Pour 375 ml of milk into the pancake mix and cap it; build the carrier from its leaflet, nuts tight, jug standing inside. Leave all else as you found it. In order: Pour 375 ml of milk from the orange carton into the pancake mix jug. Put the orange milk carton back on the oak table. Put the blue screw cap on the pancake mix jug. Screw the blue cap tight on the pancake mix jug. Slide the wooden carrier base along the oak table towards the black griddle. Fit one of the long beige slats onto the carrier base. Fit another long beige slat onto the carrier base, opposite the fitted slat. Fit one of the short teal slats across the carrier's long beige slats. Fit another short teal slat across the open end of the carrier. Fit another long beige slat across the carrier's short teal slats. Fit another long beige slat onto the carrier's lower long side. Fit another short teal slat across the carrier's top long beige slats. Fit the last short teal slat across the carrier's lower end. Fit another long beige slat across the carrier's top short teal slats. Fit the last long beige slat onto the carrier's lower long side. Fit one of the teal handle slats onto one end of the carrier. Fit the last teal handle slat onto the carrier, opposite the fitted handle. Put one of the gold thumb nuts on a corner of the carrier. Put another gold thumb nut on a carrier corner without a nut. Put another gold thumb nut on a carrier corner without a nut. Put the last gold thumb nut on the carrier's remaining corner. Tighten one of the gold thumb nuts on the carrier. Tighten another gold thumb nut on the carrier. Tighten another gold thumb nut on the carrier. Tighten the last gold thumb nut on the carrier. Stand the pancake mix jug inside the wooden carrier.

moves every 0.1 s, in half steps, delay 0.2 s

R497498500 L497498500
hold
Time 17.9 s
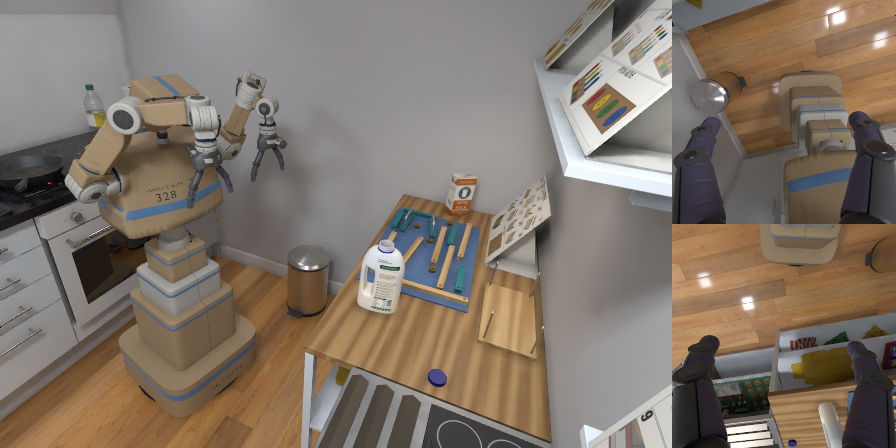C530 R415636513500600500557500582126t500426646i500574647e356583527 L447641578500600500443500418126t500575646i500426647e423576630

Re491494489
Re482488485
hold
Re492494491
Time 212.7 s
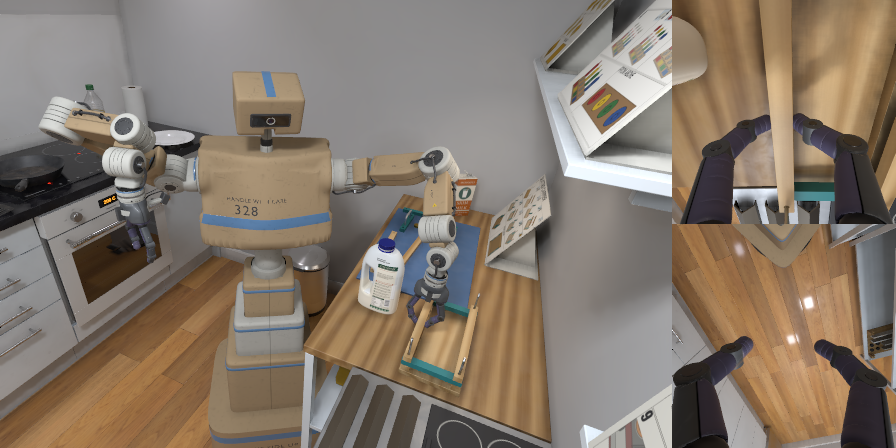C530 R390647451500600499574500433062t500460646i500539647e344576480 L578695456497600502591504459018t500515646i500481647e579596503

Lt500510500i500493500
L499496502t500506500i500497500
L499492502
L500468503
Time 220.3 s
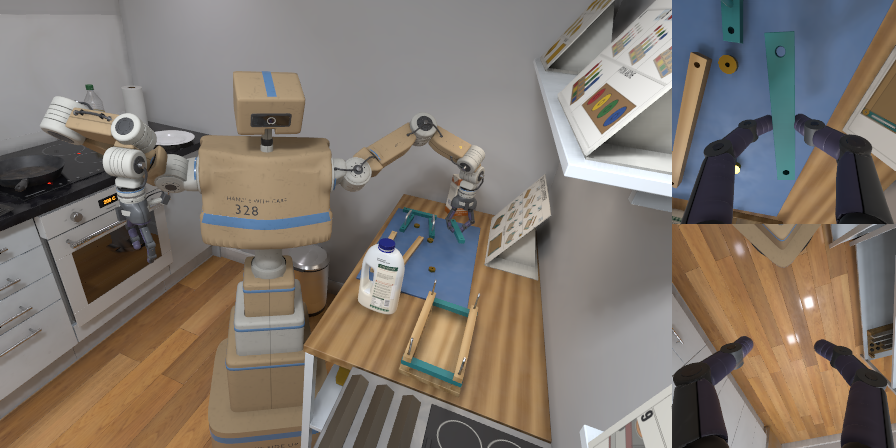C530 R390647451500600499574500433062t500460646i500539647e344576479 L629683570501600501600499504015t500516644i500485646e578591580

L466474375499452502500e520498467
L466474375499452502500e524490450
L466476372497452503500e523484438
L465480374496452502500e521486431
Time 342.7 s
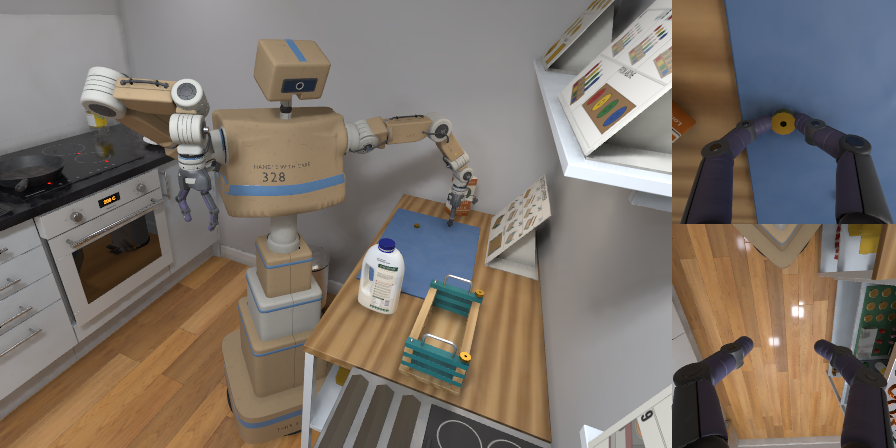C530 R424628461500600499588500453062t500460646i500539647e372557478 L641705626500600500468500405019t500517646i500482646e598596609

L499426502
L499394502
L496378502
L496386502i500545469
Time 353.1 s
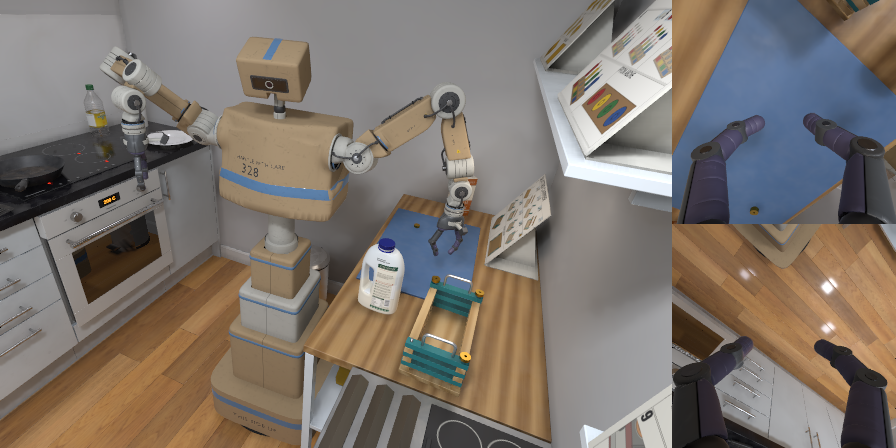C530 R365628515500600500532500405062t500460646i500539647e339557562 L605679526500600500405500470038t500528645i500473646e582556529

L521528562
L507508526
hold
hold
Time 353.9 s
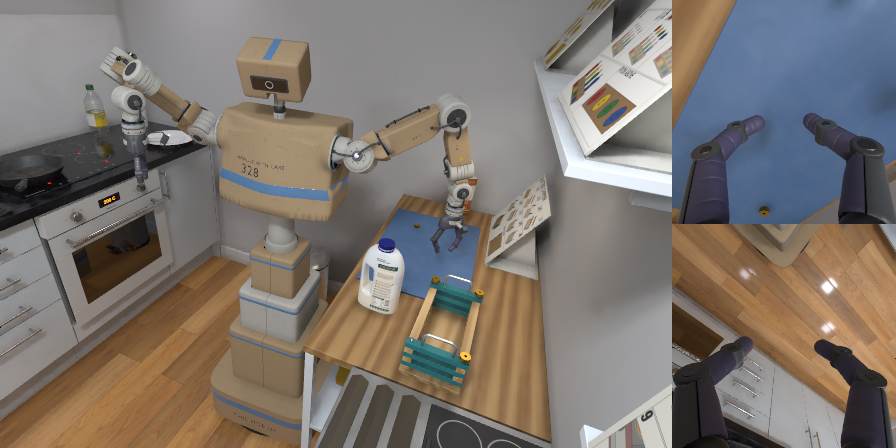C530 R365628515500600500532500405062t500460646i500539647e339557562 L611687542500600500405500467038t500528645i500473646e589565534

B500500528
B500500543
B501501555
B501501566
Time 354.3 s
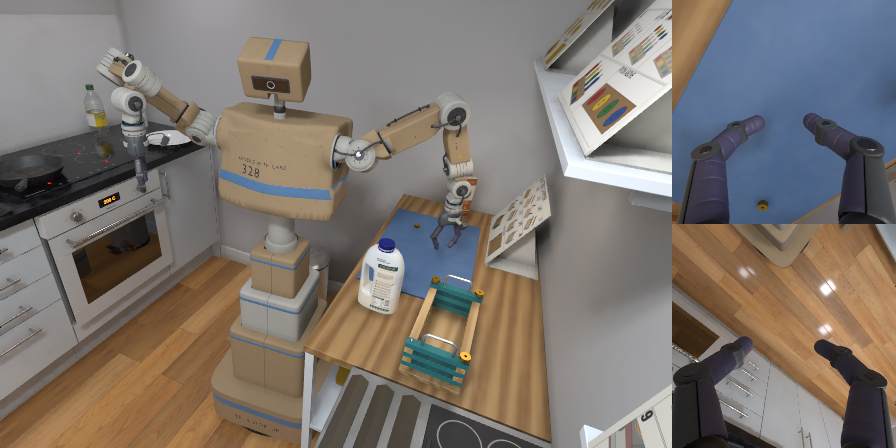C530 R367628510500600500537500407062t500460646i500539647e339557557 L612687550500600500407500462038t500528645i500473646e590565539

L499498502 B501500574
B500500576
B500501576
B501501573
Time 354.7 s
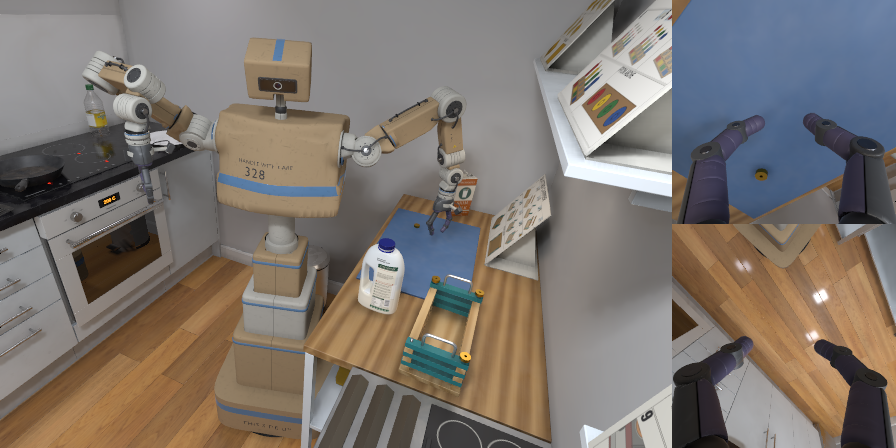C530 R379628492500600500554500416062t500460646i500539647e341557535 L611687578500600500416500445038t500528645i500473646e591565562

B501500566
B500500555
B500501543
B501500529
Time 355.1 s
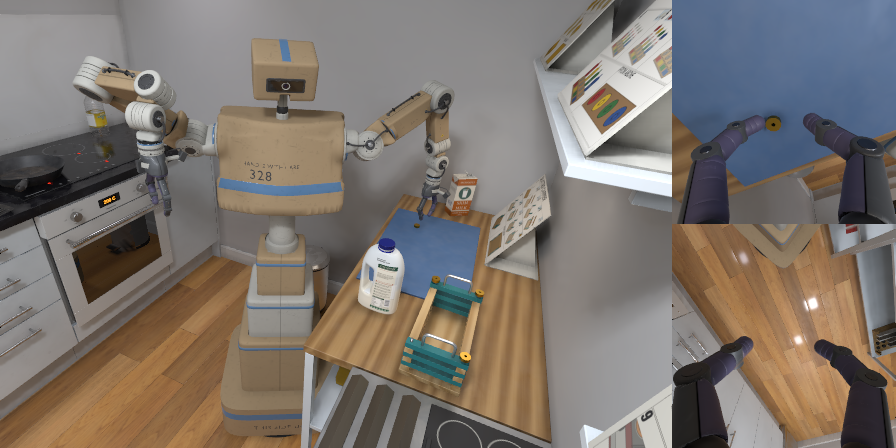C530 R394628477500600500570500428062t500460646i500539647e349557510 L605687607500600500429500430038t500528645i500473646e588565588

B500500514
hold
hold
hold
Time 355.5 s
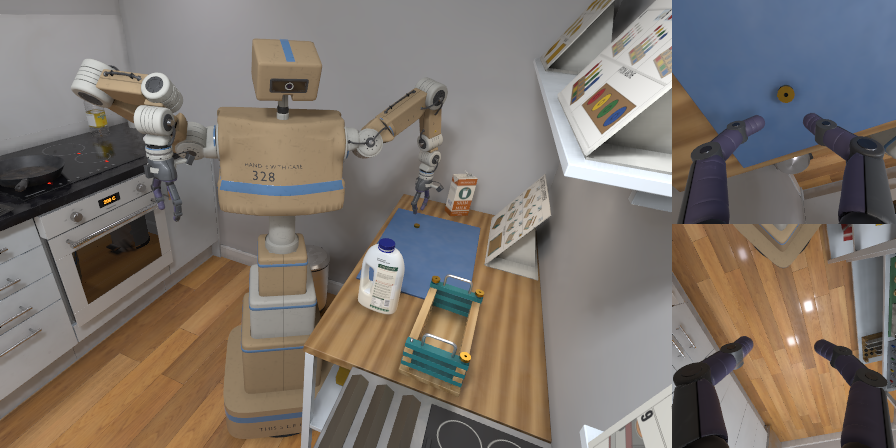C530 R400628472500600500575500434062t500460646i500539647e354557500 L601687617500600500434500425038t500528645i500473646e585565599

hold
L502530491
L504562485500502500500
L506574490
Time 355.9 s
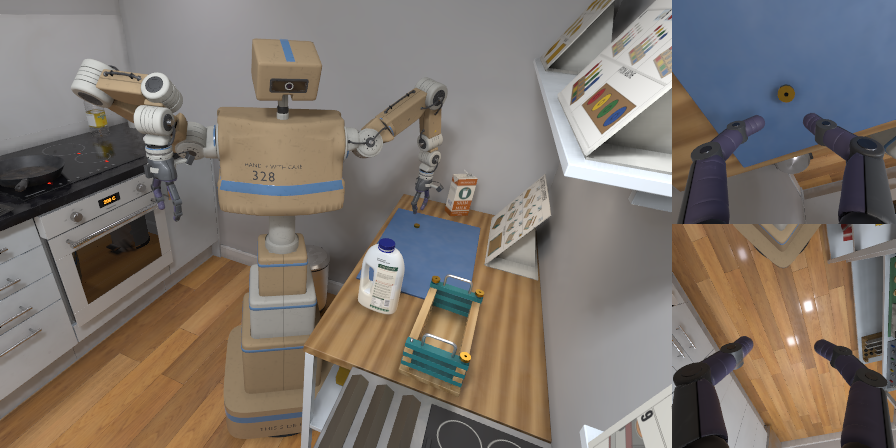C530 R400628472500600499575500434062t500460646i500539647e354557500 L601687617500600500434500425038t500528645i500473646e585565600

L503562497
L499544502
L497528500
L497510500
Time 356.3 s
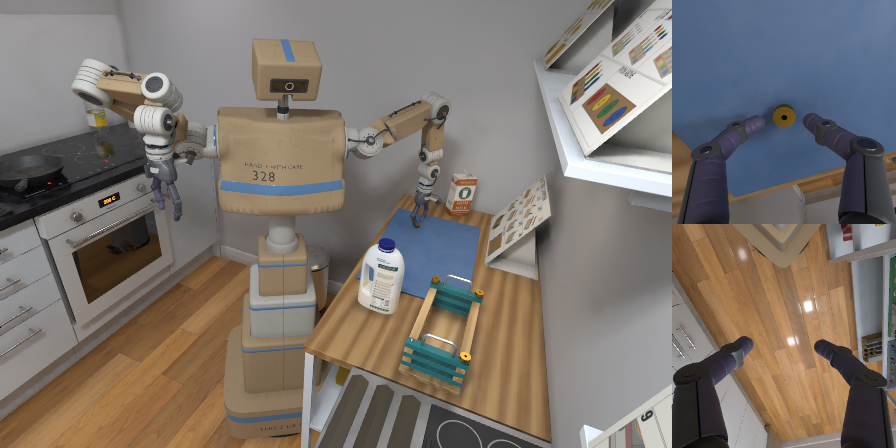C530 R400628472500600500575500434062t500460646i500539647e354557500 L602702615499600500433499426038t500528645i500473646e591577600

hold
hold
hold
hold
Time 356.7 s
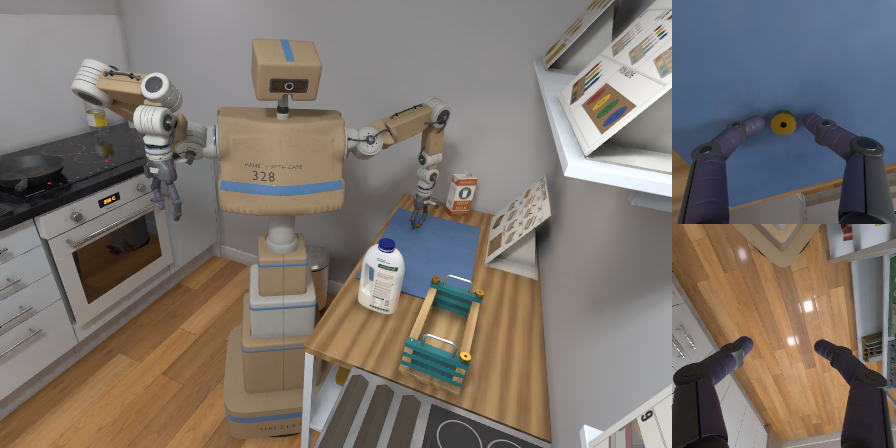C530 R400628472500600499575500434062t500460646i500539647e354557501 L602705615500600500433500426038t500528645i500473646e593580600

hold
L497498503
L496498505
hold
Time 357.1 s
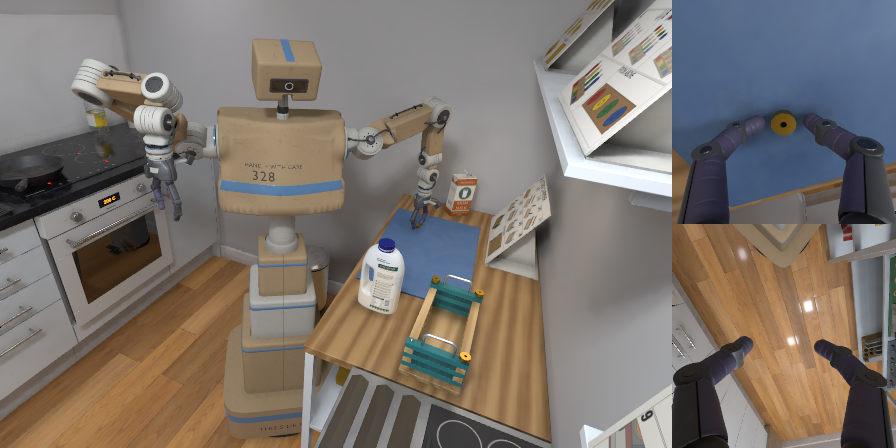C530 R400628472500600499575500434062t500460646i500539647e354557500 L602705615500600500433500426038t500528645i500473646e593580600

hold
hold
Lt500496500i500504500
hold
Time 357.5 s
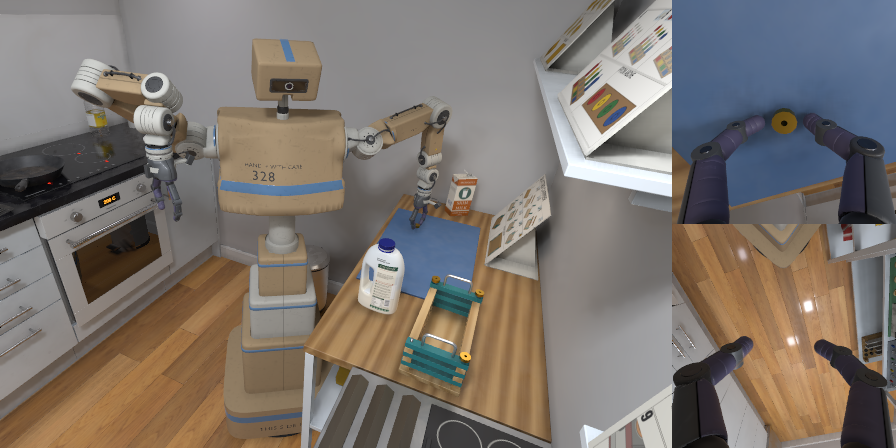C530 R400628472500600499575500434062t500460646i500539647e354557500 L602705615500600500433500426038t500528645i500473646e593581600

Li500504500
Lt500497501i500504501
Lt500497501i500504501
Lt500496500i500505500
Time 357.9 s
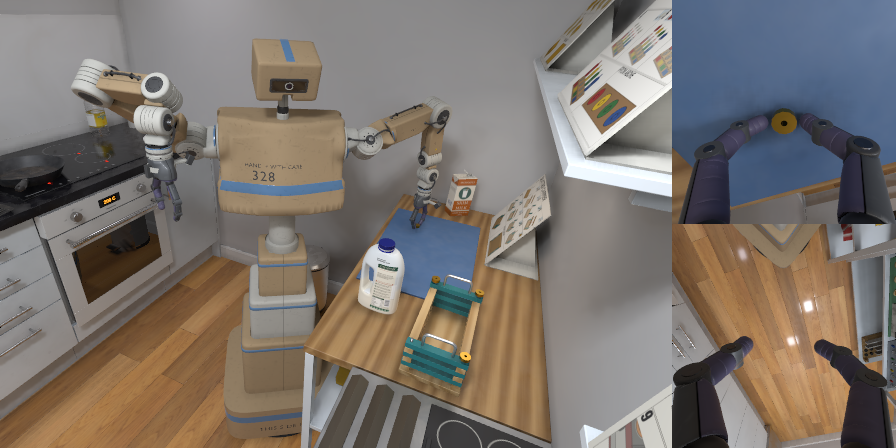C530 R400628472500600499575500434062t500460646i500539647e354557500 L602705615500600500433500426031t500524645i500476646e593581600

Lt500495500i500506500
Lt500495500i500506500
Lt500498500i500503499
Lt500494497i500510496
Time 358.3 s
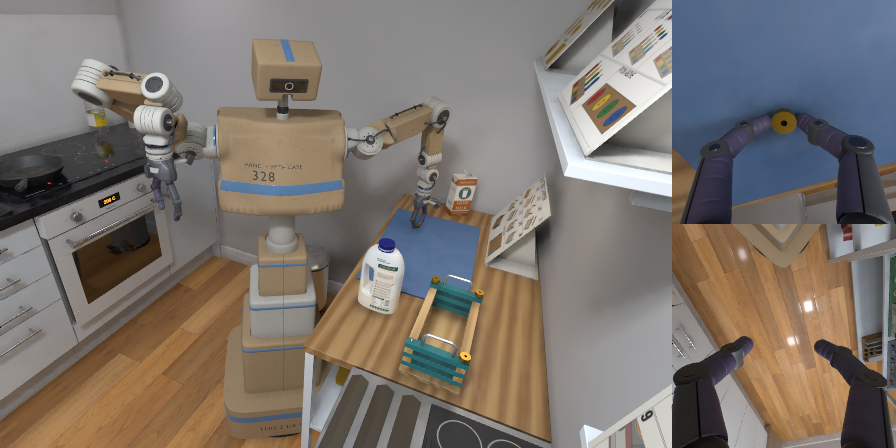C530 R400628472500600499575500434062t500460646i500539647e354557500 L602705615500600500433500426023t500520646i500480647e593580600

Lt500490496i500517493
Lt500488495i500518492
Li500518493
Lt500488496
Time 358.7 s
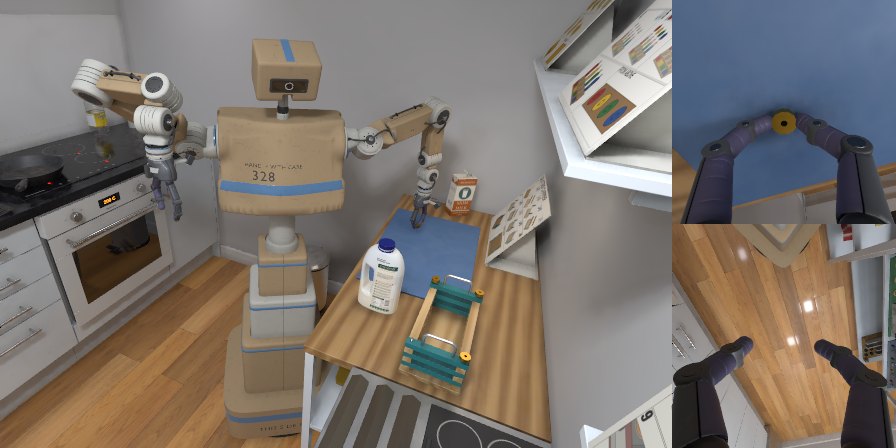C530 R400628472500600499575500434062t500460646i500539647e354557500 L602705615500600500433500426020t500519646i500482646e593581600

hold
hold
Lt500480491i500529487
L499494502t500469483i500542474
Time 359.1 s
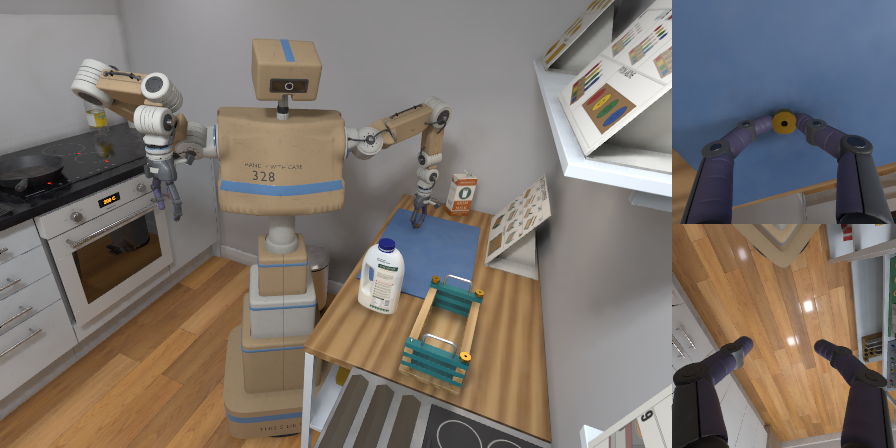C530 R400628472500600499575500434062t500460646i500539647e354557500 L602705615500600500433500426019t500519646i500483646e593581600

L497474500t500467481i500545470
L497454500
L499462502
L499482502
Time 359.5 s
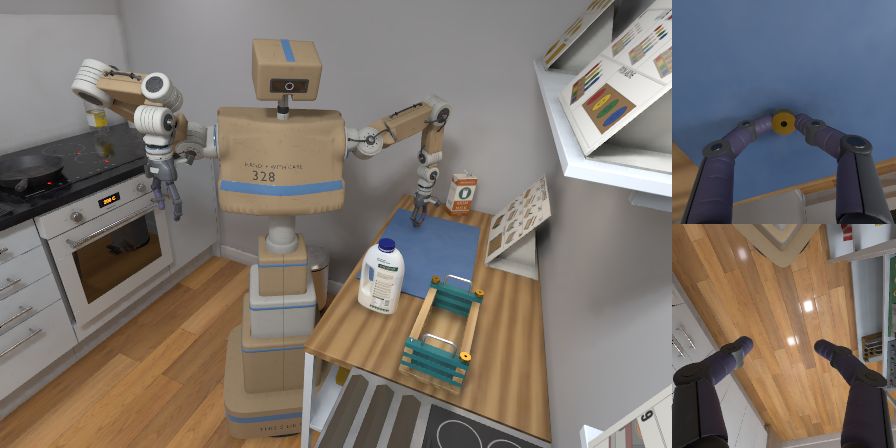C530 R400628472500600499575500434062t500460646i500539647e354557500 L602702615500600500433500426017t500517645i500483646e592579600

hold
L499498502
hold
hold
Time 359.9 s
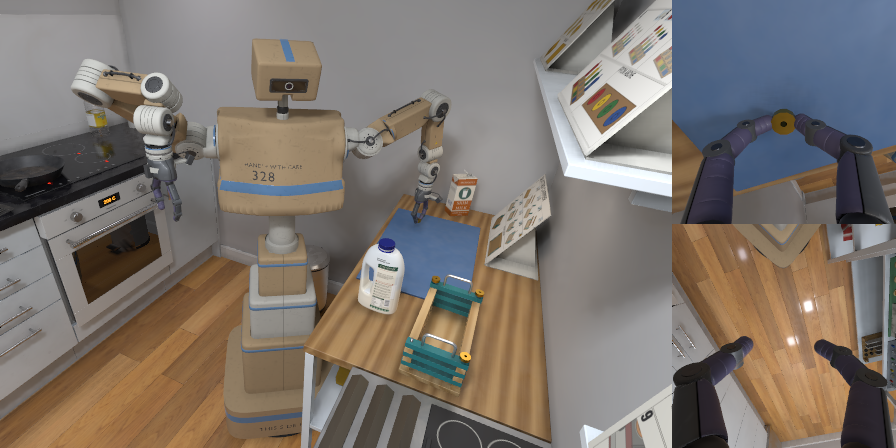C530 R400628472500600499575500434062t500460646i500539647e354557500 L602698615500600500433500426017t500517645i500483646e591575600

B501500497
B502499487
B504498472
B507497457
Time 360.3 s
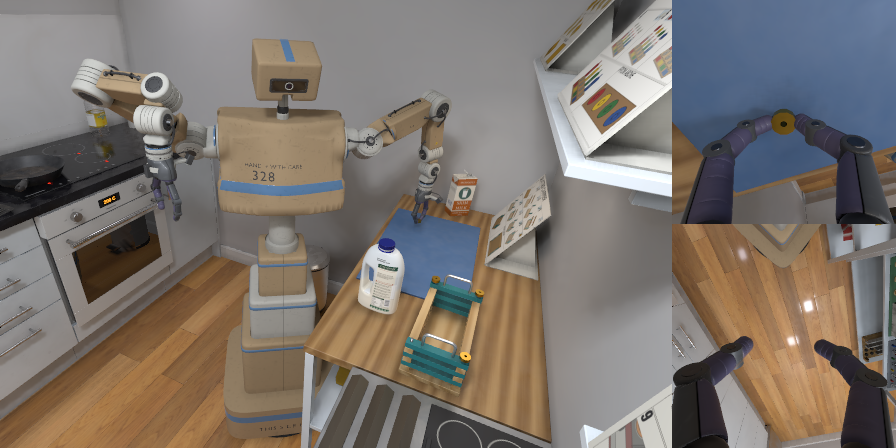C530 R400628472500600499574500433062t500460646i500539647e354557501 L602699614500600500433500426017t500517645i500483646e591575599

B509497444
B511496435
B512495427
B512495424
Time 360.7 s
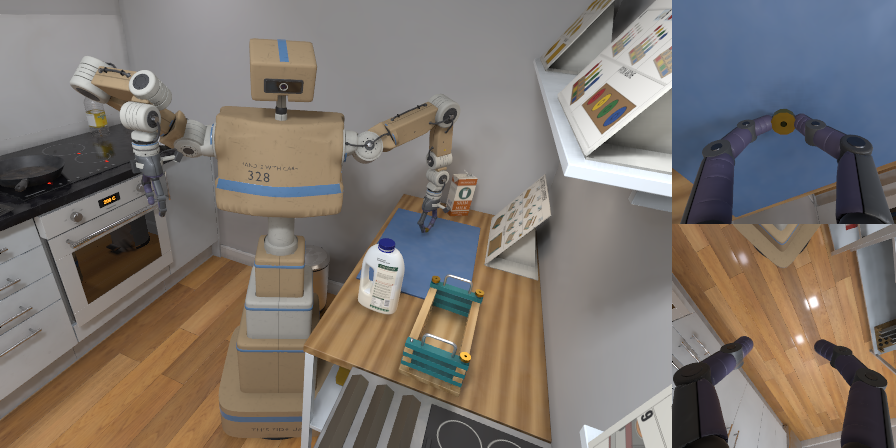C530 R388628478500600499565500424062t500460646i500539647e348557510 L608698592500600500424500436017t500517645i500483646e594575582

B512495425
B512495428
B511495437
B509496446
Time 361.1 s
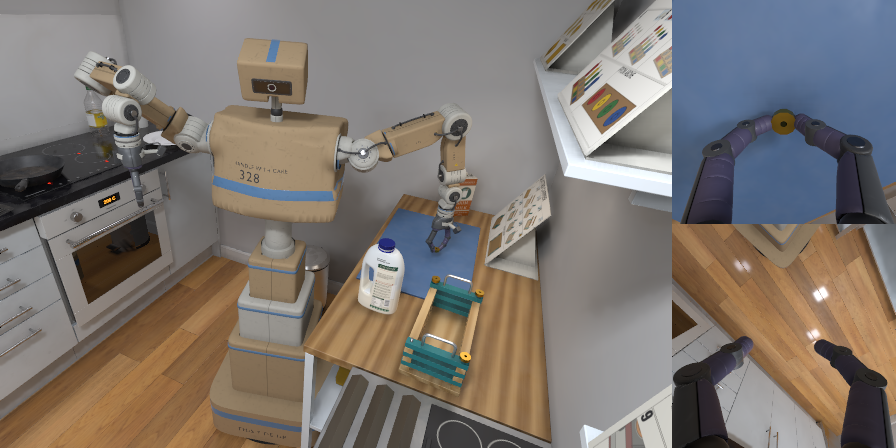C530 R371628490500600500547500412062t500460646i500539647e339557531 L610699555500600500412500453017t500517645i500483646e595575549

B506498461
B504499476
hold
hold
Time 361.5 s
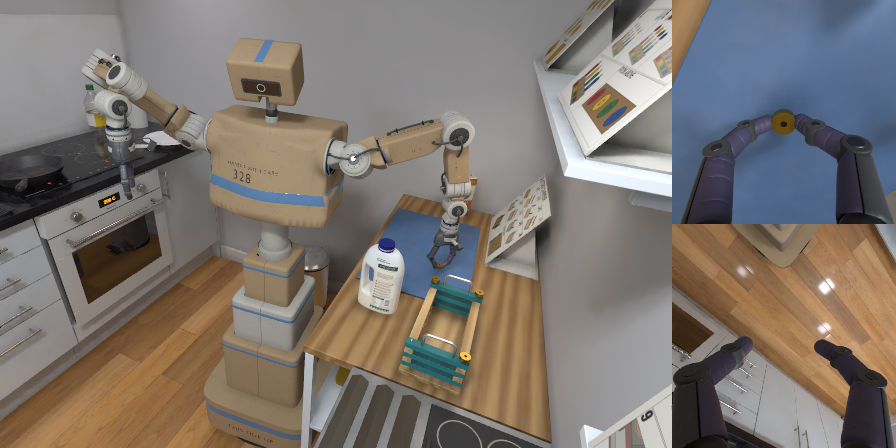C530 R362628500500600500535500406062t500460646i500539647e335557546 L607698531500600500406500466017t500517645i500483646e591575524

hold
L497460497500486500500 B500500500
L493422489500472500500
L485396472500462500500
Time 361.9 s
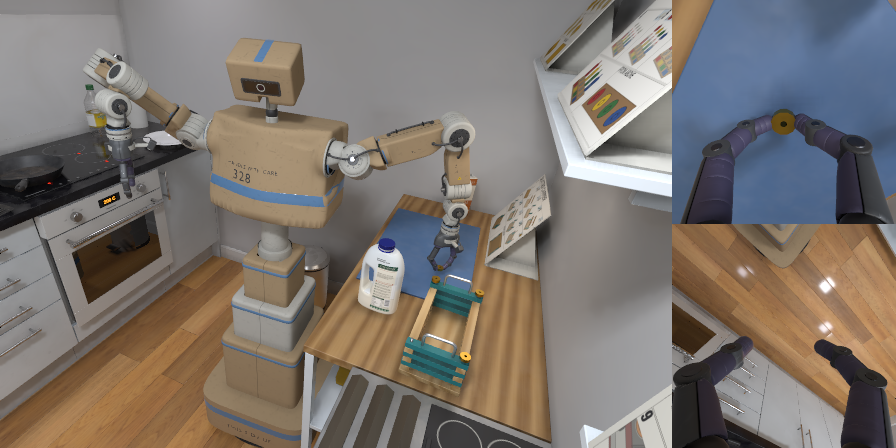C530 R361628501500600500534500406062t500460646i500539647e335557548 L607698530500600500406500466017t500517645i500483646e590575521

L476396451500458500500
L466416425500456500500
L459438406499454502500
L454456393499454502500
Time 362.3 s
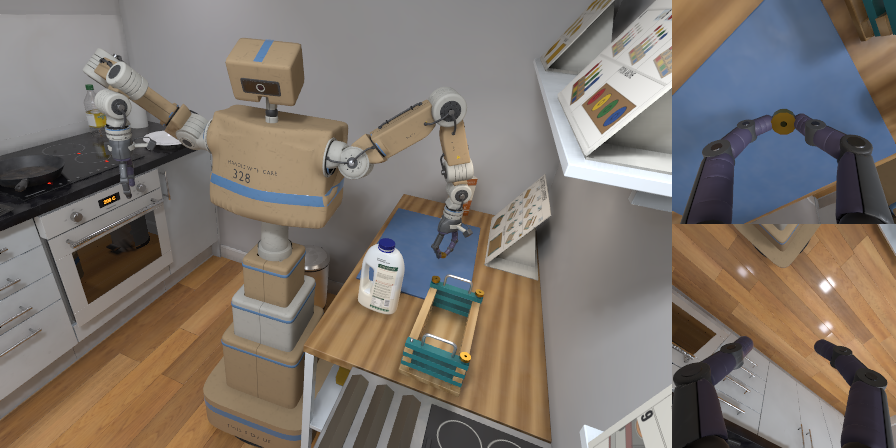C530 R361628501499600500534500406062t500460646i500539647e335557548 L604678522501600501419501442017t500517645i500483646e580558521

L453462391499454502500
L450466388499452502500
L450468388499452502500
L450470388499454502500e486494476
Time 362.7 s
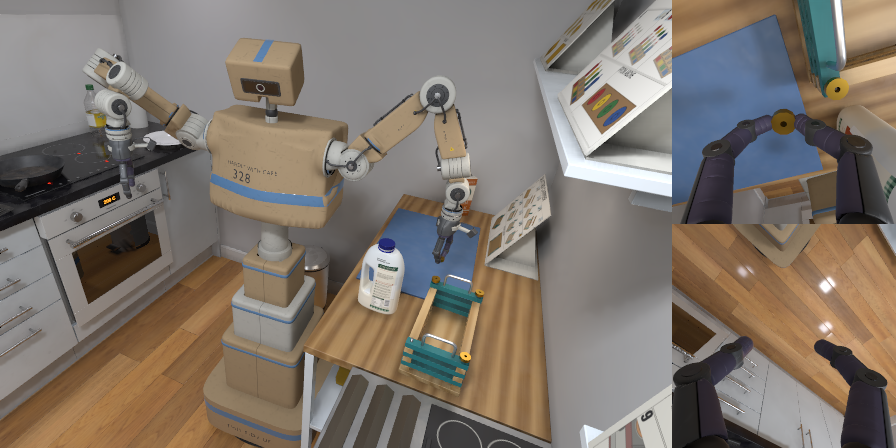C530 R361628501499600500534500406062t500460646i500539647e335557548 L594669499500600501442501419017t500517645i500483646e571549513

L450472388499454502500e511510496
L450474385497452500500e533528499
L452474386498454499500e543542483
L451476384498454499500e532542456
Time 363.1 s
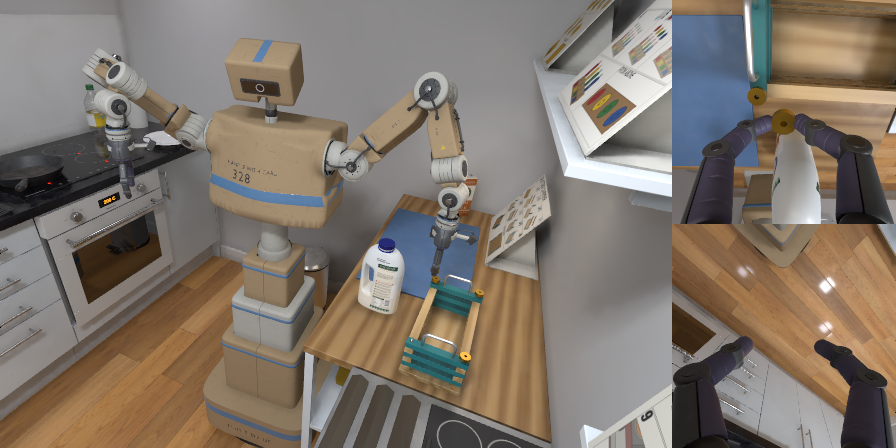C530 R361628501500600500534500406062t500460646i500539647e335557548 L584664476500600501472501404017t500517645i500483646e568548508

L452478386499454502500
L449480384499454502500
L449482387497454500500
L447494388497454500500
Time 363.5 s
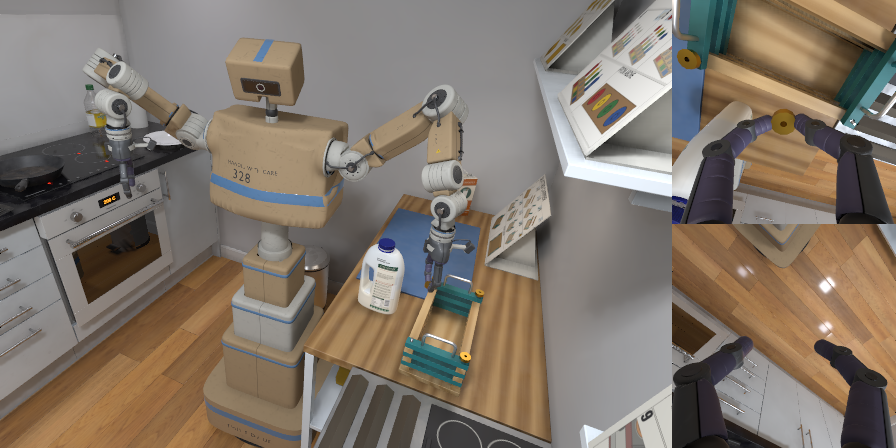C530 R361628501499600500534500406062t500460646i500539647e335557548 L575660452500600501505501400017t500517645i500483646e574555500

L451508396497456500500
L463532422497462500500
L480546455497470500500
L491536482497482500500
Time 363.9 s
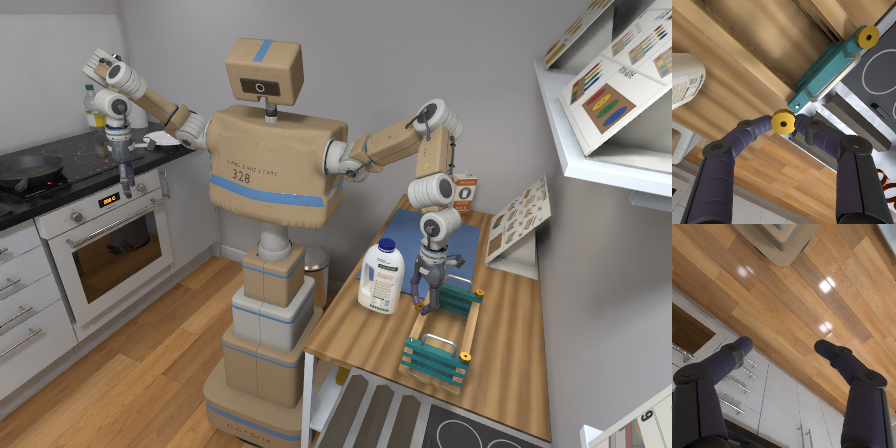C530 R361628501499600500534500406062t500460646i500539647e335557548 L565660429500600501536501407017t500517645i500483646e566560481

hold
hold
L500496503
L500502503
